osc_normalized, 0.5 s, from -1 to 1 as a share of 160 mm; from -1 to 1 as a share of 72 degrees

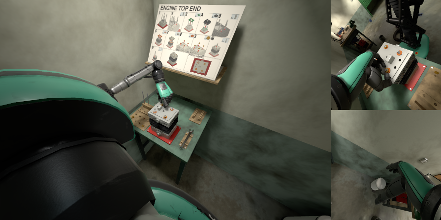R 378 -440 493, 0 0 -100, 100 0 0, 96, tips 15 -12 123, 21 106 124, 4 106 125, -13 107 122, -28 104 102. L 412 405 185, 1 0 -100, 31 95 1, 10, tips 18 -29 106, 18 -65 107, 6 -43 74, -10 -40 66, -22 -39 59. Base. Head 43 45. Camera 64 55 640, 51 48 -71, 68 -73 -1

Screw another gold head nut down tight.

[0.000, 0.000, 0.000, 0.000, 0.000, 0.000, -1.00, 0.000, 0.000, 0.000, 0.000, 0.000, 0.000, 0.000, 0.000, 0.000, 0.000, 0.000, 0.000, 0.000, 0.000, 0.000, 0.000, 0.020, -0.002, 0.000, -0.001, 0.447, 0.80, 0.000, 0.000, 0.000, 0.000, 0.000, 0.000, 0.000, 0.000, 0.000, 0.000, 0.000, 0.000, 0.000, 0.000, 0.000, 0.000, 0.000, 0.000, 0.000, 0.000]
